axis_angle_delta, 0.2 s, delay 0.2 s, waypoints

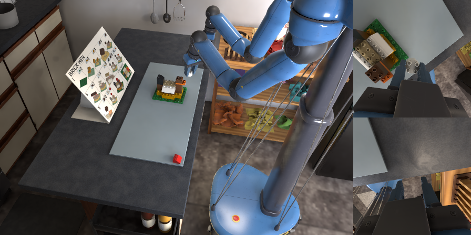R 383 -481 999, 0 0 -100, 0 -100 0, 41. L 453 -209 1026, 16 -19 -97, -77 -64 0, 30. Base. Camera 310 1002 1910, 12 -70 -71, -98 -19 2

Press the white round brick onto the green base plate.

right position: 0.0 0.0 0.0
left position: -2.9 5.8 1.3; rotation: 0.03 0.01 -1.00 17.8; gripper: 0.0
base: 0.0 0.0 0.0
